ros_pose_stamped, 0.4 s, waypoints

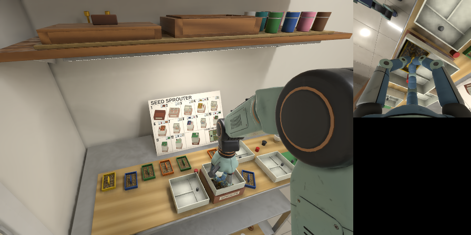R 390 -97 90, -6 -2 -100, 100 1 -6, 2, tips 0 -11 146, 6 4 144, -6 4 144. Base. Head -16 34. Camera 60 186 662, 80 -23 -56, -28 -96 0
pose: {position: {x: 0.3896, y: -0.0965, z: 0.0898}, orientation: {x: -0.702, y: -0.711, z: 0.027, w: 0.016}}
gripper: {position: 0.0016}
thumb: {thumb_x: 0.0000, thumb_y: -0.0109, thumb_z: 0.1459}
index: {index_x: 0.0065, index_y: 0.0044, index_z: 0.1442}
middle: {middle_x: -0.0063, middle_y: 0.0044, middle_z: 0.1444}
base: {forward: 0.0000, left: 0.0000, turn_left: 0.000}
head: {pan: -0.279, tilt: 0.595}

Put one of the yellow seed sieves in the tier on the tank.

pose: {position: {x: 0.3905, y: -0.0960, z: 0.0888}, orientation: {x: -0.702, y: -0.711, z: 0.027, w: 0.016}}
gripper: {position: 0.0153}
thumb: {thumb_x: 0.0000, thumb_y: -0.0167, thumb_z: 0.1459}
index: {index_x: 0.0142, index_y: 0.0084, index_z: 0.1463}
middle: {middle_x: -0.0145, middle_y: 0.0080, middle_z: 0.1464}
